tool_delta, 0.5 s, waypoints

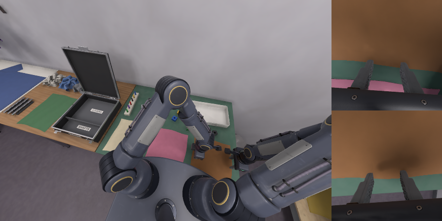R 398 732 135, 0 100 0, 25 0 97, 45. L 191 733 193, -1 100 0, -25 0 -97, 46. Base. Head 14 54. Camera 1577, 0 81 58, 100 0 0

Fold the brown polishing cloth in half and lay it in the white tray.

R496501529499500500500 L501499531500501500500 B500500500 E500499
